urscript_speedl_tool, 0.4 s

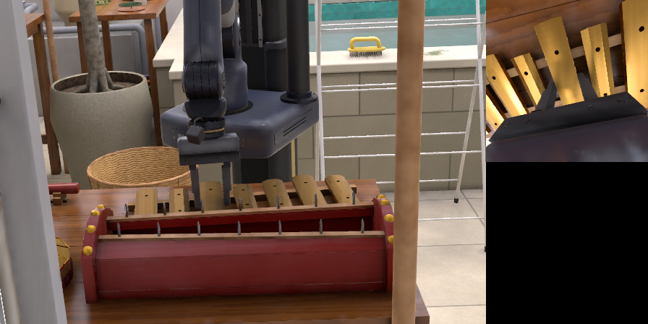R -84 559 1365, 2 99 -16, -100 0 -10, 44. Base. Camera 585, -2 34 94, 100 5 0

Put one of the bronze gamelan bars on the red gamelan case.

speedl(in_tool([0.038, -0.016, -0.117, -0.01, 0.00, 0.04]), a=5)
rq_move(200)
set_base([0.000, 0.000, 0.000])
